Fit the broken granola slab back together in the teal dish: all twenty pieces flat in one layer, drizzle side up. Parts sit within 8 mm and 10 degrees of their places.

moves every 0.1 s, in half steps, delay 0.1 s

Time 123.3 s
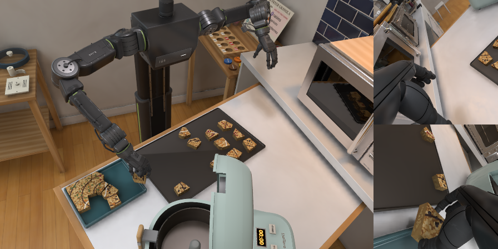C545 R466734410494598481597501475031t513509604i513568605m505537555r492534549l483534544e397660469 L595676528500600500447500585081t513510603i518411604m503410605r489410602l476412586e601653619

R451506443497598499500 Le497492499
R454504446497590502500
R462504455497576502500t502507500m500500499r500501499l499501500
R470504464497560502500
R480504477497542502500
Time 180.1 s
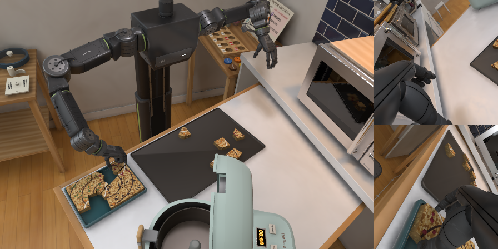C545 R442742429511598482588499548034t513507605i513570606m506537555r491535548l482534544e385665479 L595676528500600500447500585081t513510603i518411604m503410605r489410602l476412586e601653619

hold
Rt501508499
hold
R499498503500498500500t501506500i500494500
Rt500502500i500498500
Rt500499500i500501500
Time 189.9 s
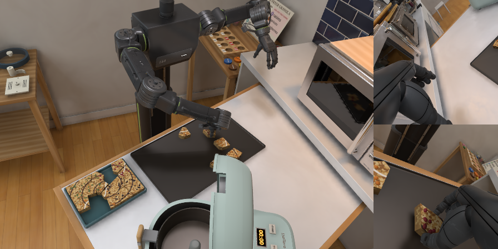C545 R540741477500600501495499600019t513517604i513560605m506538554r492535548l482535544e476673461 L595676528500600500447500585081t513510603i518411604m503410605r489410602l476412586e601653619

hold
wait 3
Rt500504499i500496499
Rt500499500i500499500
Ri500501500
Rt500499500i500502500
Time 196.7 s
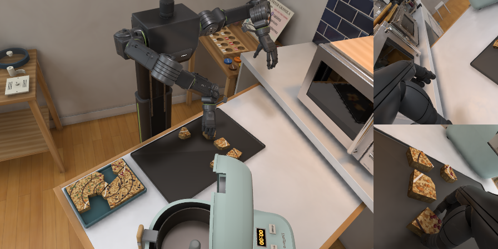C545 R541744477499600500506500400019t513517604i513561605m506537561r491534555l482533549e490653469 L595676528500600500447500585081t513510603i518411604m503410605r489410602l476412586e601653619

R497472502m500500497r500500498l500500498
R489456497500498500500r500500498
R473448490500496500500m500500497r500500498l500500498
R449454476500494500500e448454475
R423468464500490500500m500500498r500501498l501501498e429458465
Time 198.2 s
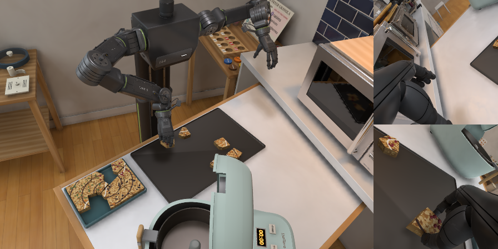C545 R490733452500600500529500404019t512518604i513560605m506537554r492535549l482535544e423646457 L595676528499600500447500585081t513510603i518411604m503410605r489410602l476412586e601653619

R341504426498480501500e296594639
R341504426497480499500e337576646
R341506426497482499500e377554634
R343506425497482499500e412532616 Le498494501
R349508428497482502500
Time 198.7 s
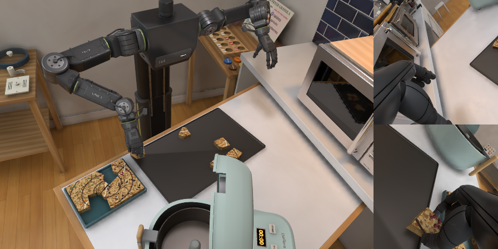C545 R463734438500600501541501409019t512518604i513560605m506538554r492535549l482535544e383664482 L594676528500600500447500585081t513510603i518411604m503410605r489410602l476412586e601653619

R360508434497482502500
R384504445496486500500
R410504457497488499500
R440502472
R466500485498496501500
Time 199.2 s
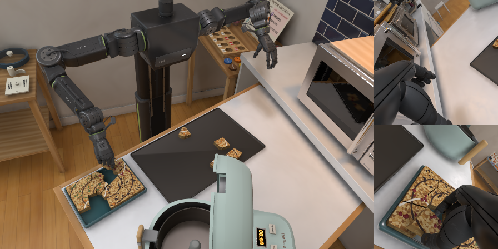C545 R434736424500600500552500415019t512518604i513560605m506538554r492535549l482535544e374665496 L595676528500600500447500585081t513510603i518411604m503410605r489410602l476412586e601652619

hold
hold
hold
hold
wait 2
R502500503
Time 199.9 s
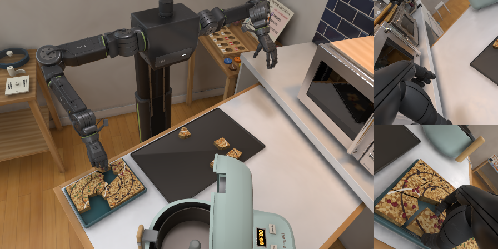C545 R430736422500600500553500415019t512518604i513560605m506538554r492535549l482535544e374665496 L595676528500600500447500585081t513510603i518411604m503410605r489410602l476412586e601652619

R503500505
hold
hold
hold
R499500503499500498500
R499504503
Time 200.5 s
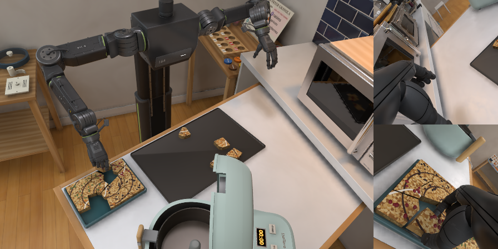C545 R430736422500600499553500415019t512518604i513560605m506538554r492535549l482535544e374665496 L595676528500600500447500585081t513510603i518411604m503410605r489410602l476412586e601652619

R499510503
R499516503499500498500
R503516498
R507512496
R506510494
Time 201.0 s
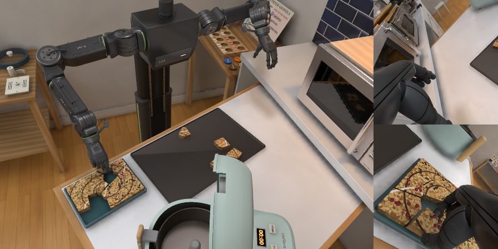C545 R430739422501600499553499415019t512518604i513560605m506538554r492535549l482535544e374665496 L595676528500600500447500585081t513510603i518411604m503410605r489410602l476412586e601652619

R503512498
R501514502500498500500
R500516507500496500500
R498512508
hold
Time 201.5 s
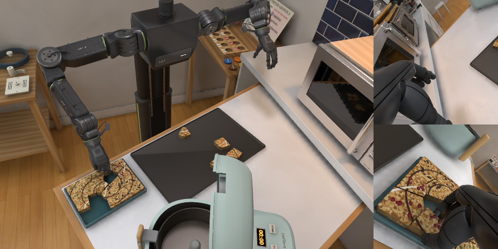C545 R431741422501600499554499416019t512518604i513560605m506538554r492535549l482535544e375665493 L595676528500600500447500585081t513510603i518411604m503410605r489410602l476412586e601652619

hold
Rt502507499
R499500503
hold
Rt501505499i501494499
Rt500502500i500498500
Rt500499500i500501500
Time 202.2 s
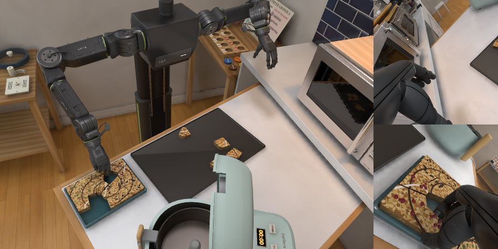C545 R431743422501600499555499416019t513518604i513561606m506538554r492535549l482535544e375665493 L595676528500600500447500585081t513510603i518411604m503410605r489410602l476412586e601652619

Ri500501500
Rt500498500i500502500
Rt500497500i500502500
Rt500497500i500503500
Ri500502500
Ri500501500m500499504r500499503l500498502
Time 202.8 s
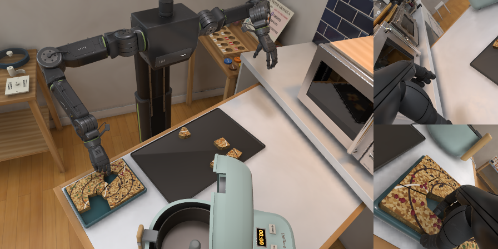C545 R431743422501600499555499416023t513515605i513564606m506538554r492535549l482535544e375665493 L595676528500600500447500585081t513510603i518411604m503410605r489410602l476412586e601652619

Rm500499506r500499504l500499502
R499496503i500499500m500499506r500499503
R499484503m500500504r500500502l501498503
R501472502m500500503r500500502l501498503
R515460503500504500500
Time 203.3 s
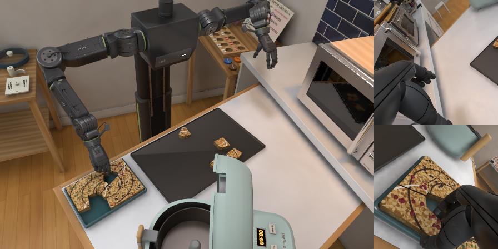C545 R431742422501600499555499416024t513514605i513565606m506536561r492534553l482533547e375665494 L595676528500600500447500585081t513510603i518411604m503410605r489410602l476412586e601652619

R534456506500508500500r500500502l500500501
R563462509500514500500
R590472512500520500500l500501501
R619482514500526500500r500500501
R639486516500532500500
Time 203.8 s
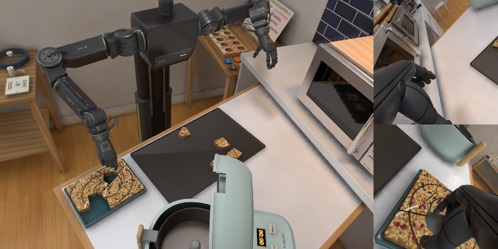C545 R441735423500600500548499412024t513514605i513565606m506536562r492534555l482532549e376665492 L595676528500600500447500585081t513510603i518411604m503410605r489410602l476412586e601652619

R652488518500534500500
R657490520499536498500e611486380
R658492521499538498500
R658492521497538499500
R657496520498538501500
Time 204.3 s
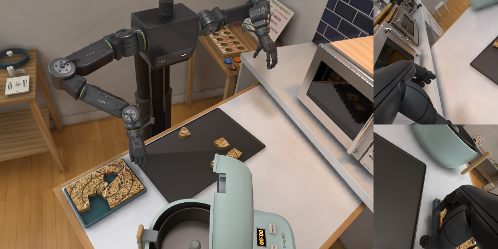C545 R471733426500600500526500403024t513514605i513565606m506536562r492534556l482533550e393663471 L595676528500600500447500585081t513510603i518411604m503410605r489410602l476412586e601652619

R660498520500536500500e675496414
R661502522500536500500e688490430
R661502522500536500500e705466450 Le502506496
R658502521500536500500e716452474
R658504521500536500500e717448499
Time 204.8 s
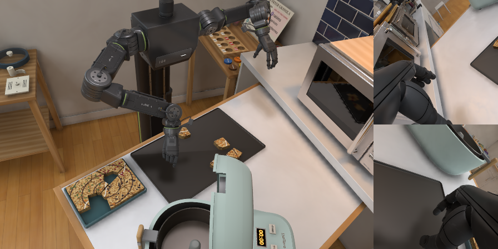C545 R503734430500600500501500400024t513514605i513565606m506536562r492534556l482533550e428661455 L595676528500600500447500585081t513510603i518411604m503410605r489410602l476412586e601652619

R657504520499536498500e715458523
R654506519497536499500e709476545
R645506518497532499500e677502554
R627508516497528499500e649528557
R600508516499522498500e613538550
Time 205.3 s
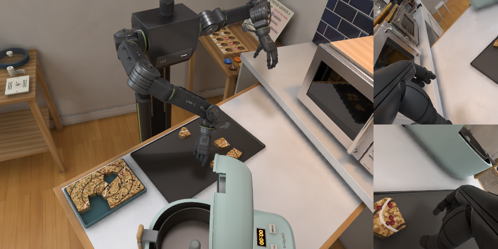C545 R531735433499600500478500402024t513514605i513565606m506536562r492534556l482533550e469654458 L595676528500600500447500585081t513510603i518411604m503410605r489410602l476412586e601653619

R573508513501516497500
R542506508501510497500
hold
hold
hold
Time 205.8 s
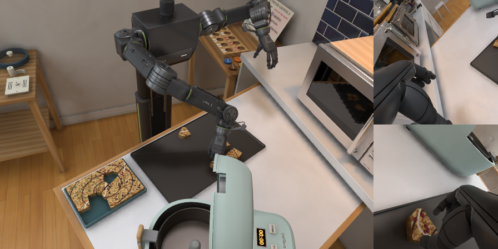C545 R546737435500600501467500406024t513514605i513565606m506536562r492534556l482533550e485659465 L595676528500600500447500585081t513510603i518411604m503410605r489410602l476412586e601653619

hold
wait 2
R496498500
R495498499
hold
hold
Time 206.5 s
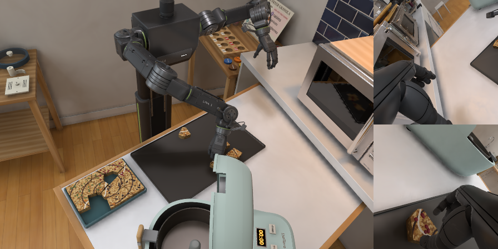C545 R546737435500600500467500406024t513514605i513565606m506536562r492534556l482533550e485659465 L595676528500600500447500585081t513510603i518411604m503410605r489410602l476412586e601653619

hold
R496504500498500501500t500498500i500502500
R494508501t500493500i500507500
R494512501t500493500
R494512501
R496512500
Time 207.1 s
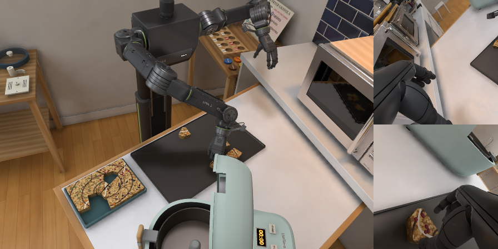C545 R545738434500600500467500406032t513509605i513570606m506536562r492534556l482533550e485660466 L595676528500600500447500585081t513510603i518411604m503410605r489410602l476412586e601653619

R496514500
R497522502
R497528502
R497522502
hold
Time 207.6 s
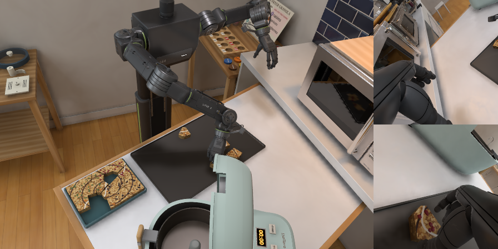C545 R545742434500600500467500405035t512507605i513572606m506536562r492534556l482533550e486663466 L595676528500600500447500585081t513510603i518411604m503410605r489410602l476412586e601653619

R497504499
hold
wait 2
Rt500503500i500499500
Rt500506500i500497500
hold
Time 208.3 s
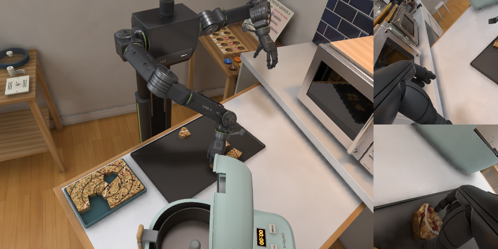C545 R545744434500600500467500406034t512507605i513572606m506536562r492534556l482533550e486664466 L595676528500600500447500585081t513510603i518411604m503410605r489410602l476412586e601653619

Rt500504500i500497500
Rt500504500i500496500
hold
Rt500501500i500499500
Rt500506499i500494499m500500498r500500498l500500499
R497496502m500500497l500500498
R497480502t501508499i501492499r500500497
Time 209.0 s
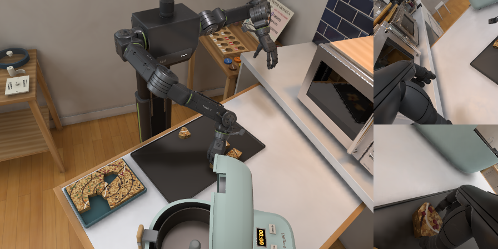C545 R545744434500600500467500405026t513513605i513568605m506536561r492534555l482533549e486664466 L595676528500600500447500585081t513510603i518411604m503410605r489410602l476412586e601653619

R493462500500498500500t501509499m500500497l501500498
R479450496500492500500m500500497r500500498l501500498e475458485
R459448494500482500500t500508499r500500498e452448473
R427460487500470500500i500492499m500500497r500500498l500500498e417440460
R399472482500458500500e389444453
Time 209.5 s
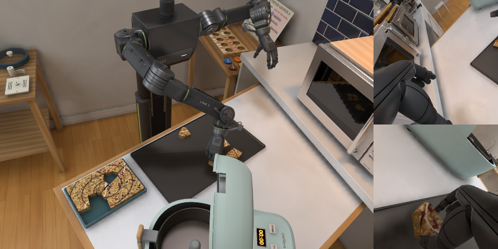C545 R542736434500600499473499404025t513514604i513567605m506536557r492534551l483533546e482658464 L595676528500600500447500585081t513510603i518411604m503410605r489410602l476412586e601653619

R369484474500446500500r500500498e353448451
R348490473503436501500e311472453
R334494474503428501500m500501499r499501498l500501499e271508464
R330494474503426501500e247542487
R329496472502424499500e251546518
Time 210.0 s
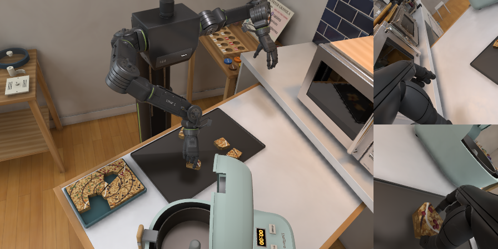C545 R516734428500600500512500401026t512514604i512567605m506537555r492534549l482533545e452650454 L595676528499600500447500585081t513510603i518411604m503410605r489410602l476412586e601653619

R327496469500424500500e264546547
R327498469499424498500e287540571
R329502468500426500500e316534586
R333502468499428498500e347532587
R337504467499430498500
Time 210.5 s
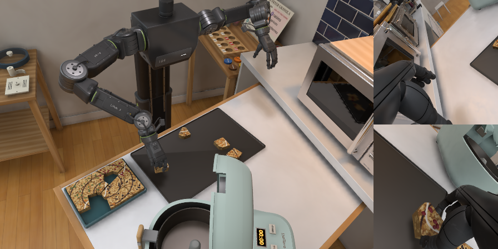C545 R482734422499600501560501420026t512514604i512567605m506537554r491535549l482534544e406659462 L595676528500600500447500585081t513510603i518411604m503410605r489410602l476412586e601653619

R342504467499430498500
R345504468499432498500
R352504468498434497500
R364504473498438497500
R387504478498446497500
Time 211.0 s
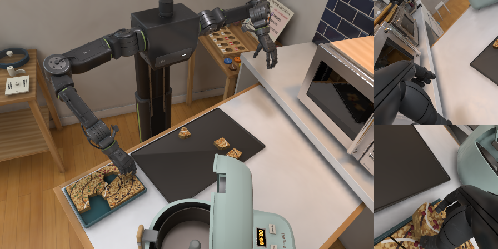C545 R451735416499600501589501455026t512514604i512567605m506537554r491535549l482534544e387663477 L595676528500600500447500585081t513510603i518411604m503410605r489410602l476412586e601653619

R412504484496456498500
R443502489497470499500
R469500495
hold
hold
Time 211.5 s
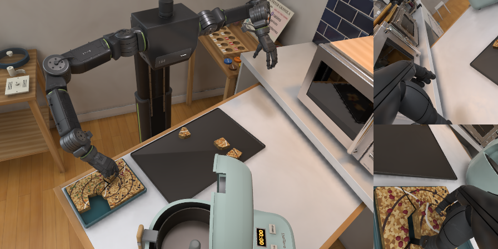C545 R437736412501600500597499478026t512514604i512567605m506537554r491535549l482534544e386664478 L595676528500600500447500585081t513510603i518411604m503410605r489410602l476412586e601653619

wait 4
R500500504
hold
hold
R500498504
hold
hold
hold
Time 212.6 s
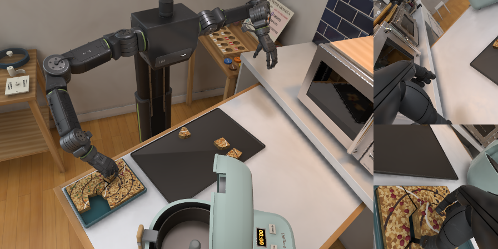C545 R436736413500600500598500478026t512514604i512567605m506537554r491535549l482534544e386664478 L595676528500600500447500585081t513510603i518411604m503410605r489410602l476412586e601653619

R498502501504498500500
R496506500506498499500
R496516500506498499500
R497526502
R499522503
R499514503500502500500
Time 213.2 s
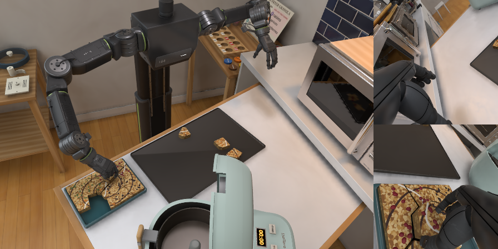C545 R436738413501600503598500479026t512514604i512567605m506537554r491535549l482534544e388664476 L595676528500600500447500585081t513510603i518411604m503410605r489410602l476412586e601653619

hold
hold
hold
Rt499506499i501494500r500501500
Rt500502500i501498500
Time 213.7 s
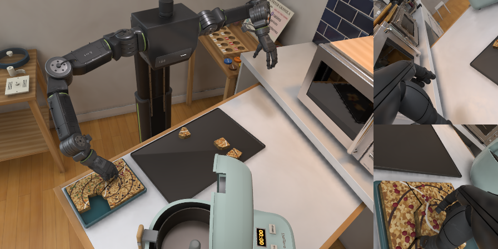C545 R436740413501600503598500478026t512514604i512567605m506537554r491535549l482534544e388665476 L595676528500600500447500585081t513510603i518411604m503410605r489410602l476412586e601653619

Rt500499500i500501500r500499500
Ri500501500r500499500
Rt500498500i499502500
Rt500497500i499502500
Ri500502500
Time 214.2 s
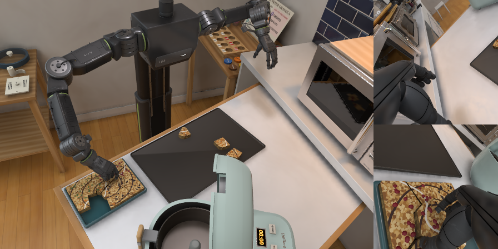C545 R436740413501600503598500478029t512512604i512569605m506537554r492534549l482534544e388665476 L595676528500600500447500585081t513510603i518411604m503410605r489410602l476412586e601653619

Ri500501500
hold
R499486503i500499500
R502472503
R516458507498496501500t500499500m500499502r500500501l500500501
R536454514496490500500m500499505r500500503l500498502
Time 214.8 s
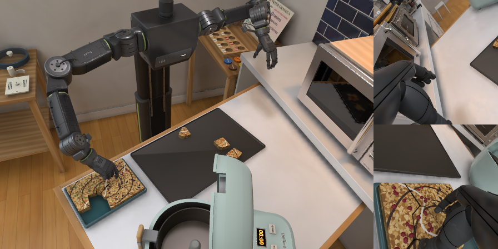C545 R436738413501600503598500478031t512510604i512570605m506537554r492534549l482534544e388664477 L595676528500600500447500585081t513510603i518411604m503410605r489410602l476412586e601653619

R566464522494480501500t501499500m500500505r500499503l500499504
R593474529491472501500m500500505r500499503
R622486538489464502500r500499502
R642490545487458501500m500500503r500500502l501500501
R654492549486454499500l501500501e556494449
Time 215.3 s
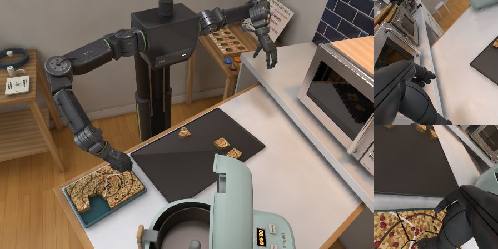C545 R452733417500600498600500494032t513509604i512570605m506536561r492533553l482533548e389663475 L595676528500600500447500585081t513510603i518411604m503410605r489410602l476412586e601653619

R659492551483454498500l500500502e567490445
R660494553484454496500r500500501e578490443
R660496553484452496500r500500501l500500501
R660500553485452495500
R659500551484452493500r500501501
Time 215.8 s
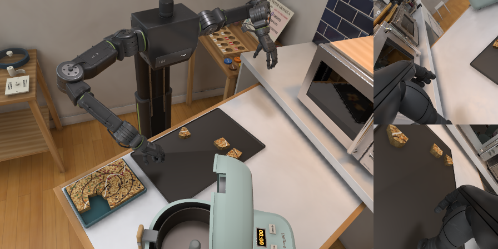C545 R483732426503599487597501526032t513509604i512570605m506537562r492533555l482533550e402662465 L595676528500600500447500585081t513510603i518411604m503410605r489410602l476412586e601653619

R659502551486452492500e615506451
R659502551485452490500e625510457
R659506551485452490500e632512465
R659506551487454489500
R658508549487454489500
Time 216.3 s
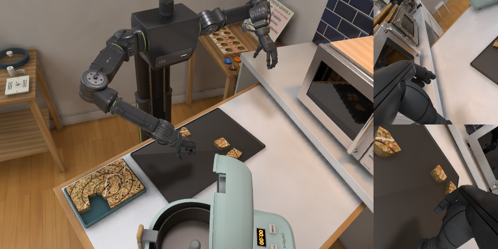C545 R516733435513597480583500556032t513509604i512570605m506537563r492534555l482533550e425663455 L595676528500600500447500585081t513510603i518411604m503410605r489410602l476412586e601653619

R658510549488454488500
R658512549487454486500e646544508
R655512548489454485500e653544520
R643512544489456485500
R627512539492462486500
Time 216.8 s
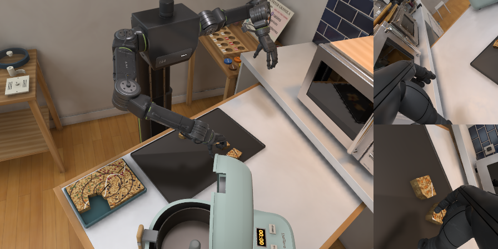C545 R548735445527594479561500579032t513509604i512570605m506537563r492534555l482533550e453670454 L595676528500600500447500585081t513510603i518411604m503410605r489410602l476412586e601653619

R600512532494470490500
R572510525495478491500
R543506514
R518504508498494497500
hold
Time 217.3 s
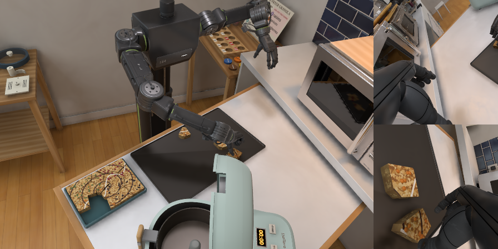C545 R566737450535592482546500589032t513509604i512570605m506537563r492534555l482533550e474677461 L595676528500600500447500585081t513510603i518411604m503410605r489410602l476412586e601653619

hold
hold
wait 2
R496498500
R495496499
R494496497
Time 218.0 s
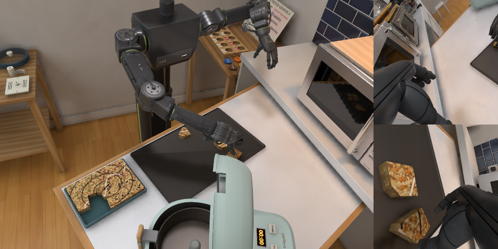C545 R566737450536591482545500589032t513509604i512570605m506537563r492534555l482533550e475678462 L595676528500600500447500585081t513510603i518411604m503410605r489410602l476412586e601654619

hold
R496498500
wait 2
R495512503t500496500i501503500
R495524503
R495536503t500497500i500503500
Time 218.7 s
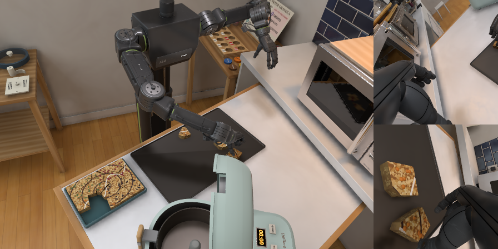C545 R566738450536591482545500589033t513508604i512570605m506537563r492534555l482533550e475678462 L595676528500600500447500585081t513510603i518411604m503410605r489410602l476412586e601654619

R495538503
R496528500
hold
hold
hold
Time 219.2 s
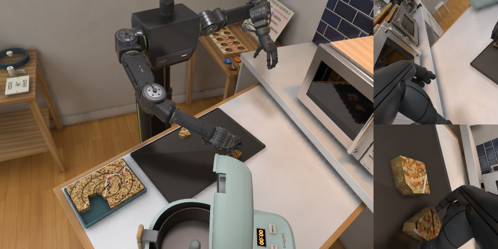C545 R565744450536592482545500589037t513505604i512573605m506537563r492534555l482533550e476682464 L595676528500600500447500585081t513510603i518411604m503410605r489410602l476412586e601654619

hold
Rt500505500i500495500
hold
Rt500505500i500495500
Rt500504500i500495500
Rt500504500i500495500
Rt500502500i500498500
Rt500507499i501494499m500500498r500500498l500500498
Ri501493499m500500497l501500498
R497488502t500508499i501492499r500500497e503488498
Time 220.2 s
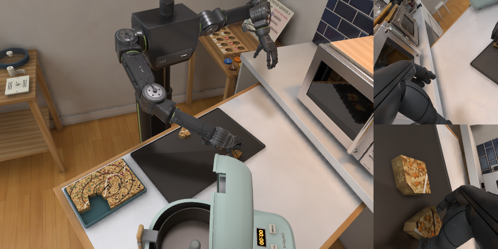C545 R565744450536591482545500589028t513511604i512567605m506537562r492534554l482533549e476682464 L595676528500600500447500585081t513510603i518411604m503410605r489410602l476412586e601654619

R497470502t500508499m500500497l501500498
R489454497499502498500m500500497r500500498
R473448490499508498500r500500498l500500498
R450454478500518500500m500500497r500500498l500500498
R424468465500528500500
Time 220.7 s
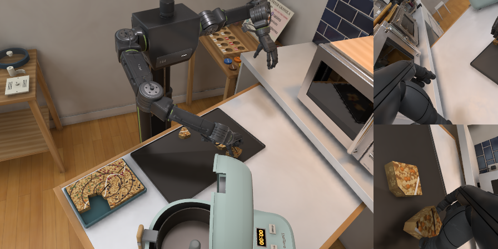C545 R564738449536591480547500588028t513511604i513567605m506537557r492534551l482533546e473678461 L595676528500600500447500585081t513510603i518411604m503410605r489410602l476412586e601653619

R399480450500538500500m500500498r500501498l500501498e390466462
R377488440502546499500e370462467
R361492433502552499500e363460476
R355492429502556499500e360460487
R352494429502558499500m500501499r500501499l500501499e371458497
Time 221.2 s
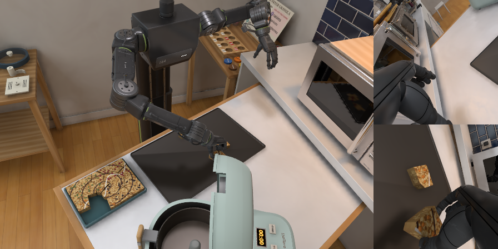C545 R543734437529591471570500571028t513511604i513567605m506537555r492535549l482534544e451670454 L595676528500600500447500585081t513510603i518411604m503410605r489410602l476412586e601654619

R352496429503558501500e378460506
R353496426501558502500
R353498426501558502500
R353496426500558500500
R353498426500558500500
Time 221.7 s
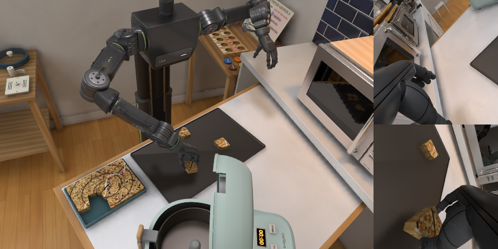C545 R513734422515591462593500538028t513511604i513567605m506538554r492536548l482535543e426662455 L595676528500600500447500585081t513510603i518411604m503410605r489410602l476412586e601653619

R355500425500558500500
R355500425500558500500e420500533
R356500424500558500500e425508534
R355502425500558500500
R354502423500560500500
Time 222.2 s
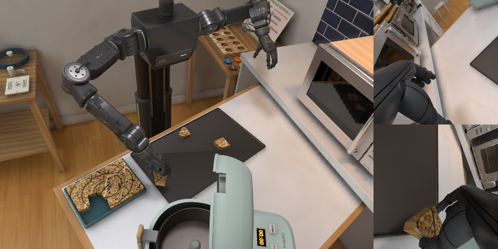C545 R487734408502591459600500503028t513511604i513567605m506538554r492536548l482535543e408660461 L595676528500600500447500585081t513510603i518411604m503410605r489410602l476412586e601653619

R354504423501560502500
R354504423501560502500t501508500
R354506423499558503500
R359506425498556501500e483502510
R372506431498552501500e495500503
